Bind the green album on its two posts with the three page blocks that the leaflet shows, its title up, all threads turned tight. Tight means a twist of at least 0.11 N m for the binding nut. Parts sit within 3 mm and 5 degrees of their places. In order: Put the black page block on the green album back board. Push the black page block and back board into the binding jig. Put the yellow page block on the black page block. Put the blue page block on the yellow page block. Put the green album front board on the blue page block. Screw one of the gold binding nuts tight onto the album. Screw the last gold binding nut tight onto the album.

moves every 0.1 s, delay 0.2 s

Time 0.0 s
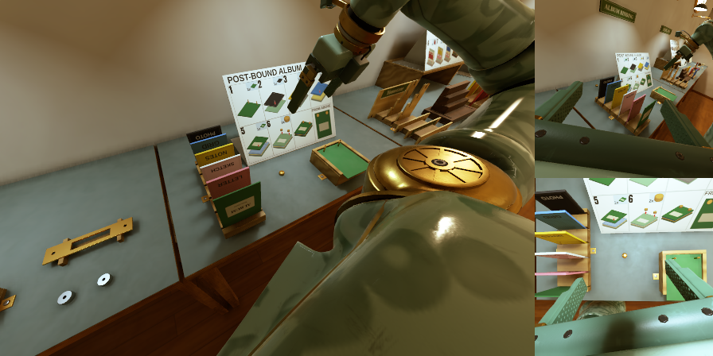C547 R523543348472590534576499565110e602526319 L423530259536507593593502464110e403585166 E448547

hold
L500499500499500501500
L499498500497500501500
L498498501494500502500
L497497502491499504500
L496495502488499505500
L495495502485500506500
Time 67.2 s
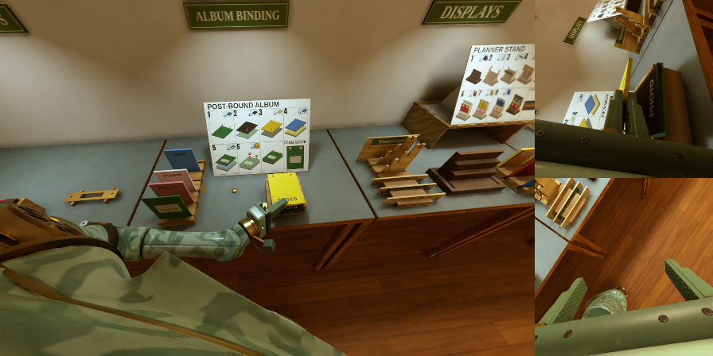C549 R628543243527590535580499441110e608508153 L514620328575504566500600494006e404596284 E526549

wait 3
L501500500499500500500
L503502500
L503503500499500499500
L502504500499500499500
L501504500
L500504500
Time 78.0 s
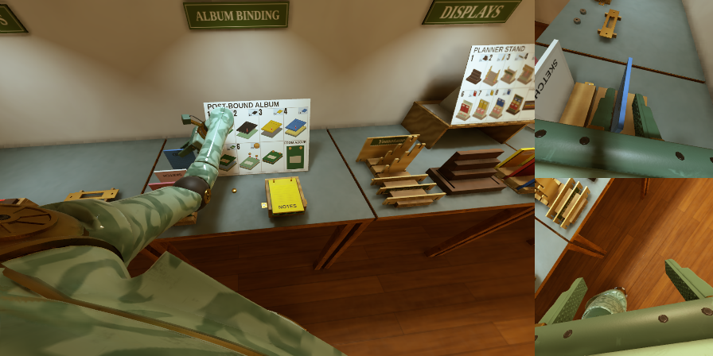C549 R628543243527590535580499441110e608508153 L415611379418556491489500599011e451588313 E526549

L500499499
L500492499
L500484500
L500481501500502501500
L500482501500505504500
L500484501500509508500
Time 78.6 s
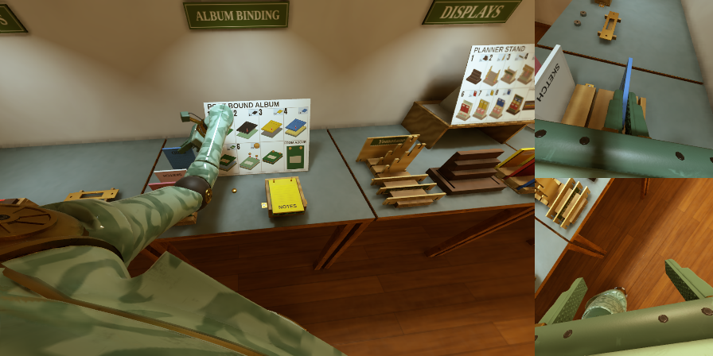C549 R628543243527590535580499441110e608508153 L415608379418557491489500599006e452588313 E526549

L501486501500512510500
L504489500500514511500
L508490499499514512500
L511491496499514513500
L513492495500514513500
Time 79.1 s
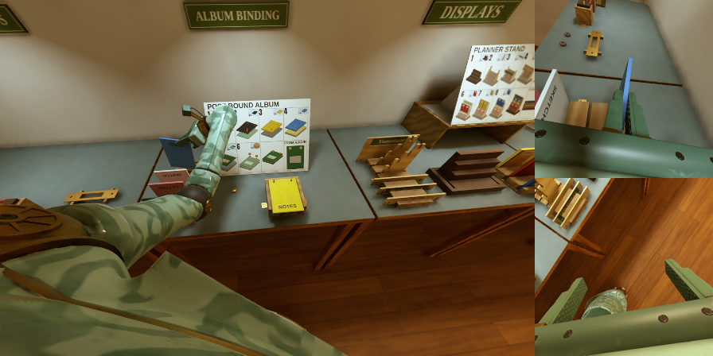C549 R628543243527590534580499441110e608508153 L416600379411545506507500600006e452594307 E526549

L515493494500514513500
L516494493500514513500
L517495492500514513500
L519496491500514513500
L520496490500514513500e484510480
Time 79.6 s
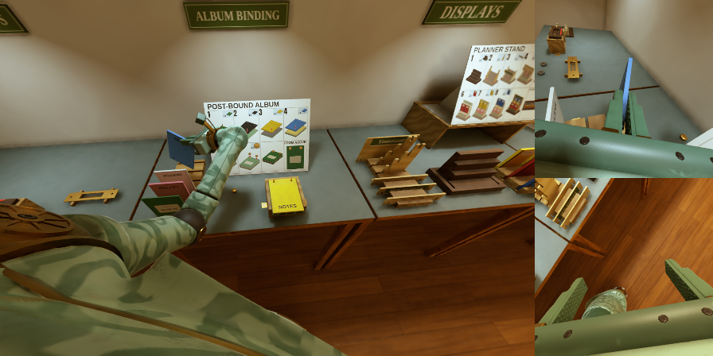C549 R628543243527590534580499441110e608508153 L424596377408523531533506594006e448603296 E526549

L521497489500514513500e483508481
L522498489500513513500e484507482
L523498488500513513500
L524498488500513514500
L525499488500514514500
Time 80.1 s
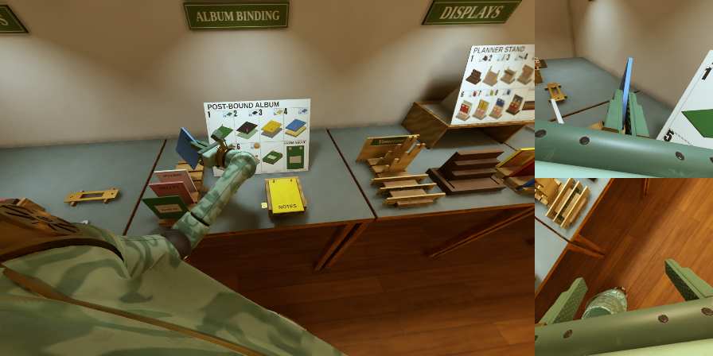C549 R628543243527590534580499441110e608508153 L436594371416501555554517582006e440609285 E526549

L525500488500514513500
L526501487500513513500
L526501486500513514500
L527501486500514514500
L527502486499514513500
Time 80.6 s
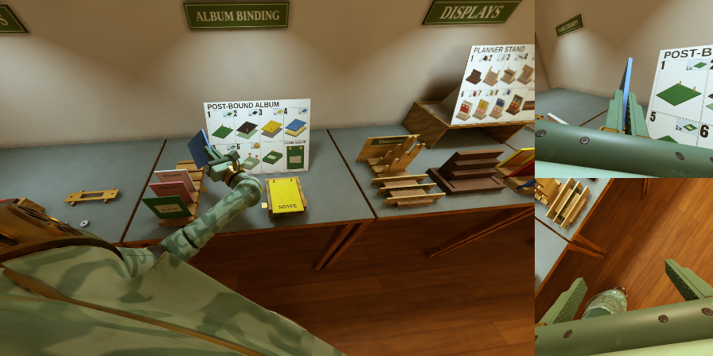C549 R628543243527590535580499441110e608508153 L450594365435483574567533567006e432611276 E526549

L527503486499513513500
L528503486500513514500
L528503486500514514500
L527504486499514513500
L527505485500513513500
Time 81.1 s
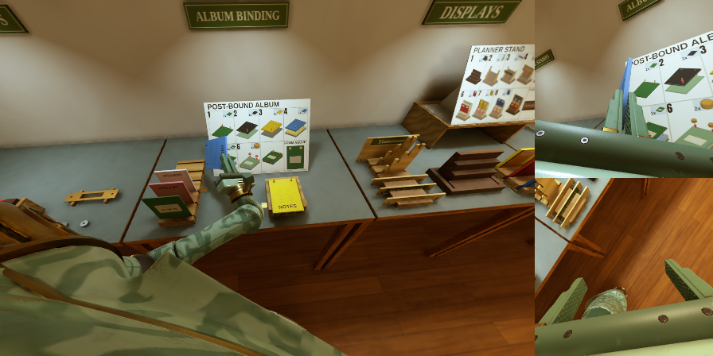C549 R628543243527590535580499441110e608508153 L465596357462470588571552548006e425610271 E526549

L527505485500513514500e487495503
L527506485499514514500
L527506486499514514500
L527507485500513514500
L526507485500513514500
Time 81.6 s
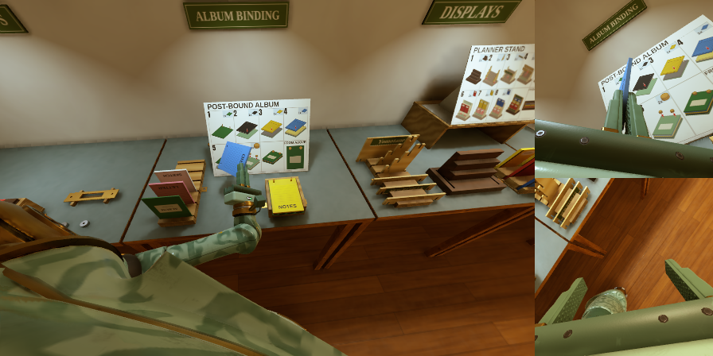C549 R628543243527590535580499441110e608508153 L480599348494466594565570529006e417608271 E526549

L526507485499514513500
L525508486499514513500
L524509486499513514500
L523510486499513514500
L522510486499514513500
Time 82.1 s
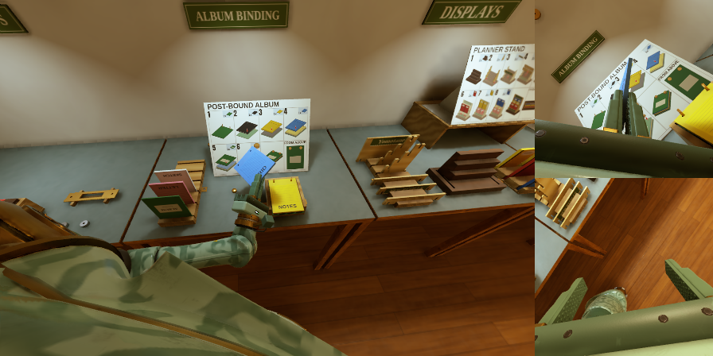C549 R628543243527590535580499441110e608508153 L495603340526470592551585513006e412605273 E526549

L521510487499514513500
L519511487499513514500
L517512488499513514500
L516512489498513514500
L513513491498513513500
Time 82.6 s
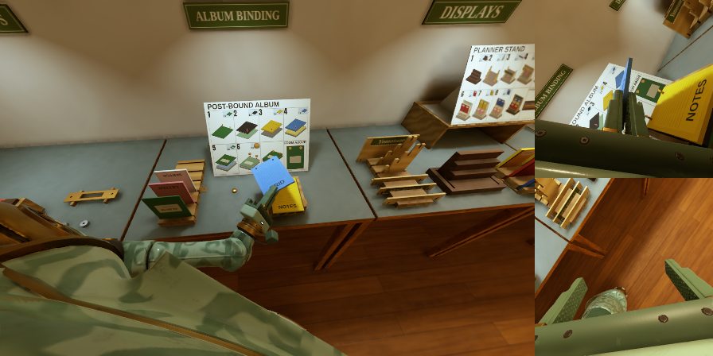C549 R628543243527590535580499441110e608508153 L507609333554483583529596501006e408601278 E526549

L509513493499513512500
L506511495499510510500
L503509497499507508500
L501510499499504505500
L500510499
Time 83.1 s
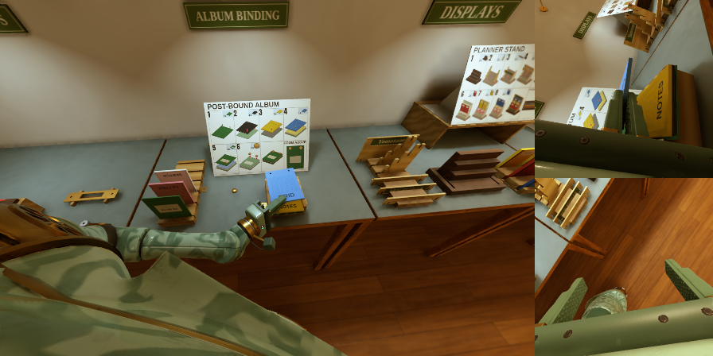C549 R628543243527590535580499441110e608508153 L513616328573500568505600494006e404596284 E526549

hold
L500501500
hold
L500500500
hold
hold
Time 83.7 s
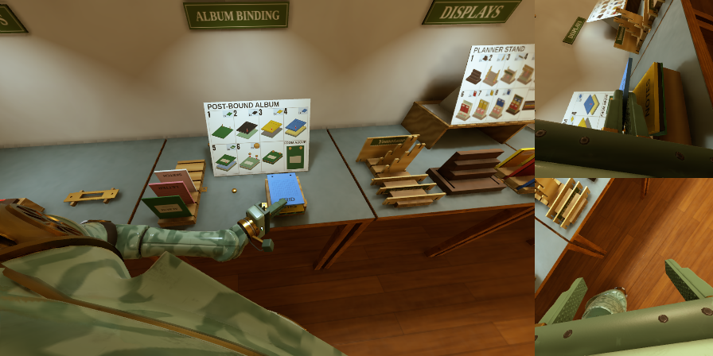C549 R628543243527590535580499441110e608508153 L514620328576504565500600493006e404595285 E526549

hold
L502501500500501499500
L504503500499501499500
L503504500
L501505500
L500505500
L500504500
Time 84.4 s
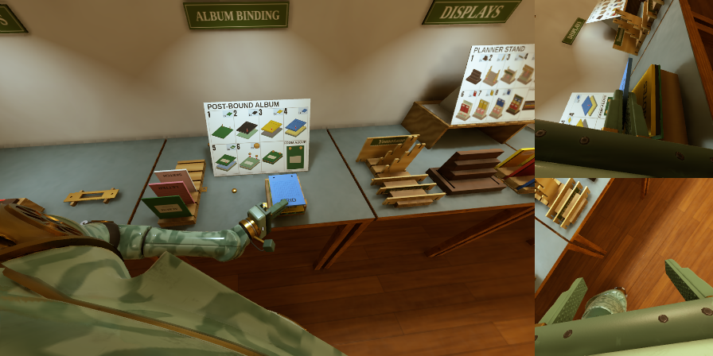C549 R628543243527590535580499441110e608508153 L515621328576504565501600492006e405596285 E526549

hold
hold
hold
L499500500499500500500
L499501500498500500500
L500502500498500500500
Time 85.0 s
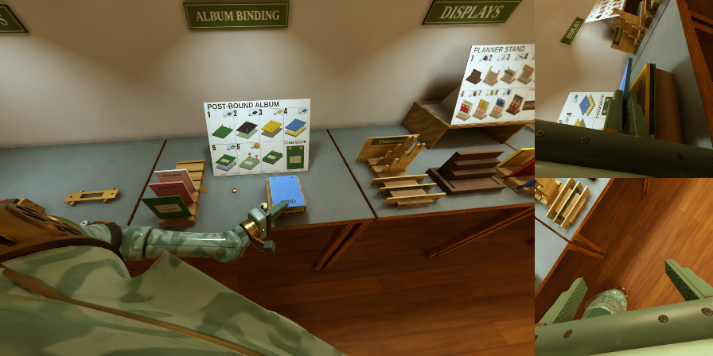C549 R628543243527590535580499441110e608508153 L515623328576504565501600492006e405596285 E526549

L501502500498500500500
L501501501
L500500501499500500500
hold
hold
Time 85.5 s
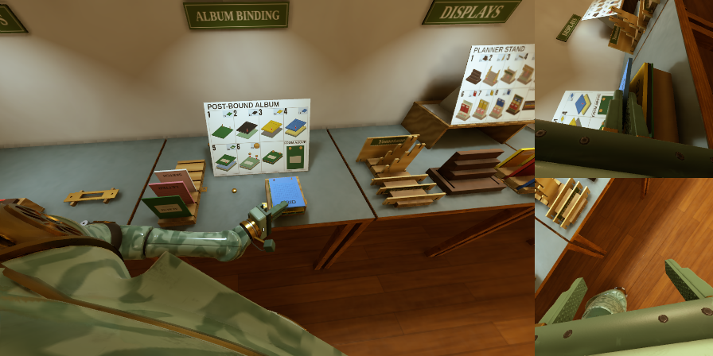C549 R628543243527590535580499441110e608508153 L515624328576507565501599488006e405596285 E526549

L500500500500500500510
L500500500500500500507
hold
hold
hold
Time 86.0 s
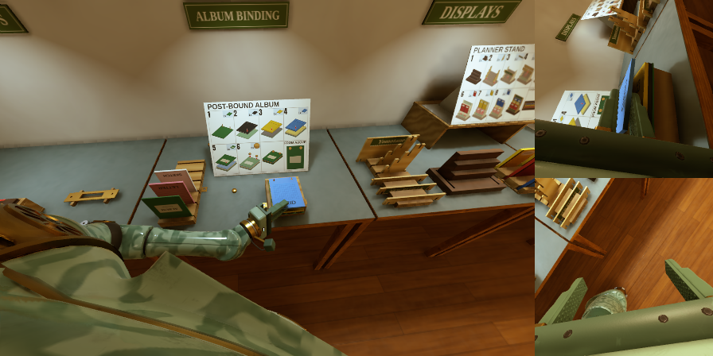C549 R628543243527590535580499441110e608508153 L515624328576507564501599488013e405596286 E526549

L500498499
L500496497
L498495489
L496495480500499500515
L493492479502496499500e495502488
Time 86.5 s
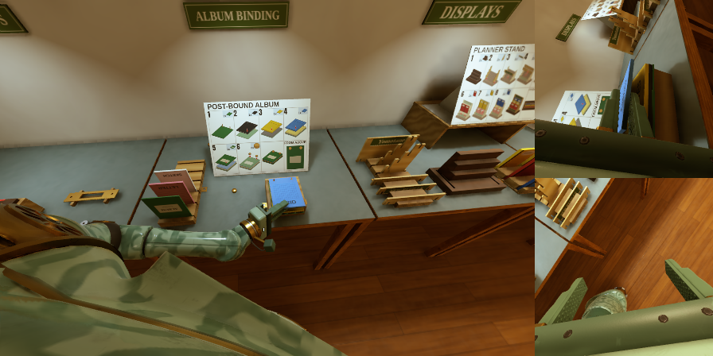C549 R628543243527590535580499441110e608508153 L515623327576507564501599488013e405596285 E526549

L491488483504493497500
L487484491506490495500
L484480497508487494500
L482478501509485493500
L480478503509484493500
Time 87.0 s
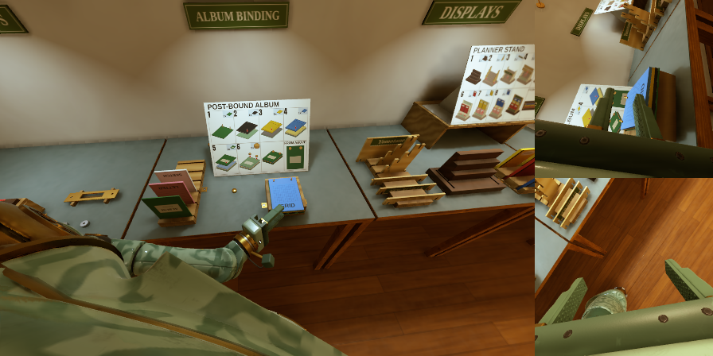C549 R628543243527590535580499441110e608508153 L510617319568499573507600495028e403598278 E526549

L479478505508483493500
L478478506507483493500
L477479507507484493500
L476480507507484493500
L476481507507483493500
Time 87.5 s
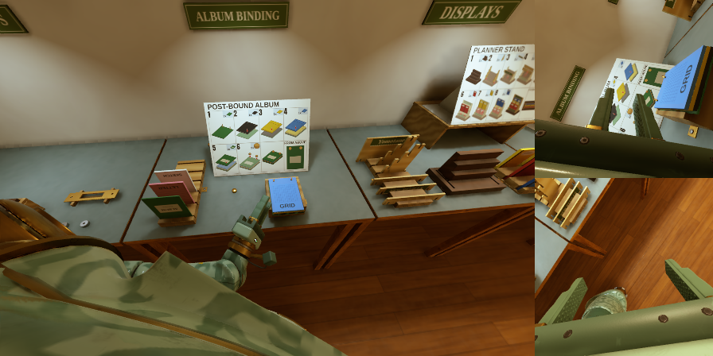C549 R628543243527590535580499441110e608508153 L498605322542480589518597513028e405602267 E526549

L476482506507483493500
L475483506506484493500
L474484506506484492500
L474484506506483492500
L475485505506483492500
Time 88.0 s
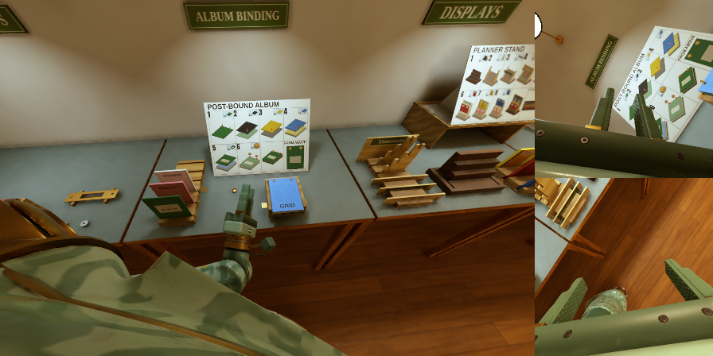C549 R628543243527590535580499441110e608508153 L485595325510465593524592532028e409606258 E526549

L475487505506484491500
L475488505506485490500
L475488504505485490500
L475489503505485490500
L475491502505485489500
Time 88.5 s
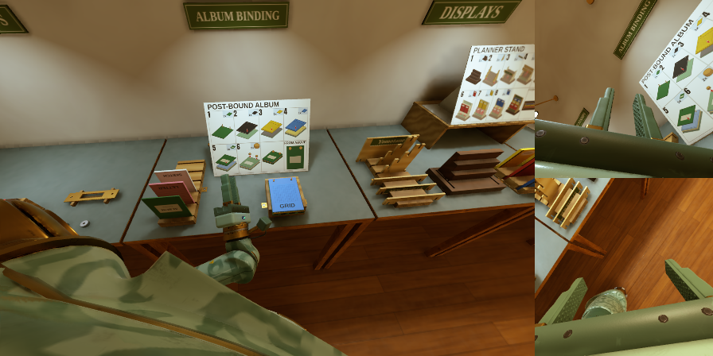C549 R628543243527590535580499441110e608508153 L472588328479457588526584547028e417610252 E526549

L476492502505485489500
L476494502505485489500
L477495501505486488500e520505501
L478496500505487488500
L478497500505487487500
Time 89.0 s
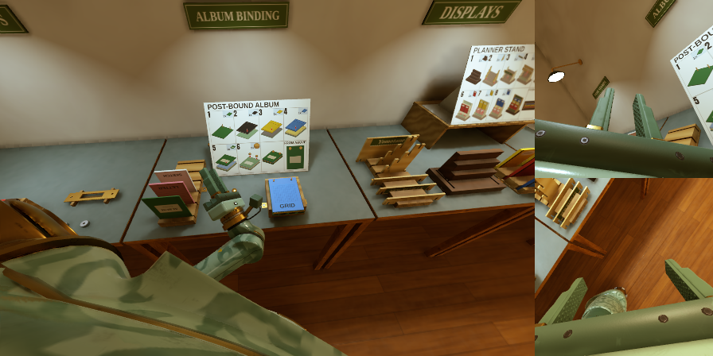C549 R628543243527590535580499441110e608508153 L457583329445457571526572564028e428613249 E526549

L479498500505487487500
L480499500505487487500
L481501500505488487500
L481502499505488486500
L482503499505489486500
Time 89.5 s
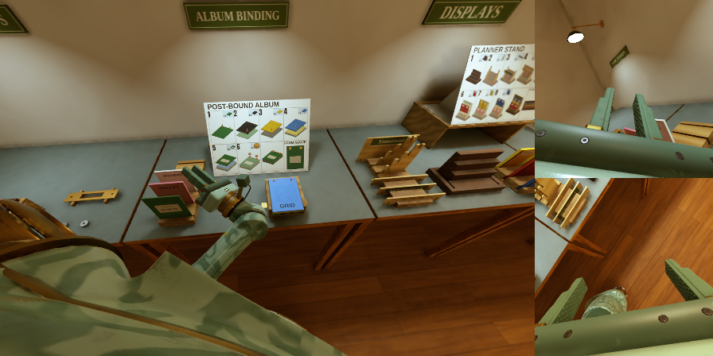C549 R628543243527590535580499441110e608508153 L447582329422466553525560576028e439615250 E526549

L484504499505489486500
L484505498505489485500
L485506498505489485500
L486507498505490485500e515499511
L487508498506490485500e511499513
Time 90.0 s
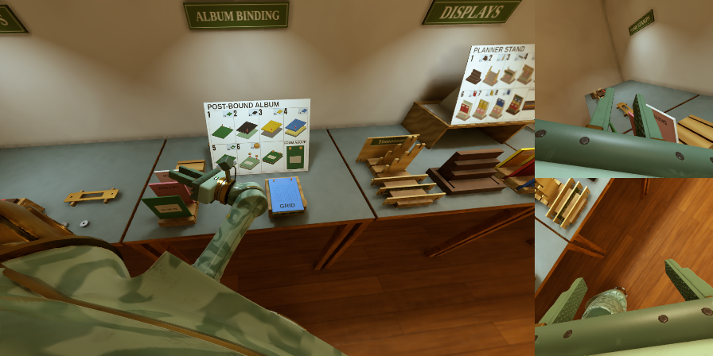C549 R628543243527590535580499441110e608508153 L436585329405487530522544587028e450615254 E526549

L488508498506490485500e509498514
L489508498506490485500e508497514
L490509497506491485500e508498513
L491510497506491485500e509498512
L492510497506491485500e509497511
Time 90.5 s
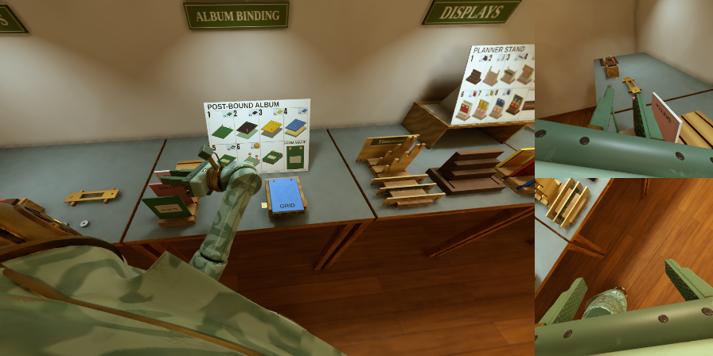C549 R628543243527590535580499441110e608508153 L429589328401512511515529595028e457614261 E526549

L493510498507491485500e510496511
L494511498507490485500e509496510
L495511497507490485500e508497510
L495511497507491486500e506497509
L496510498507491487500e506497508
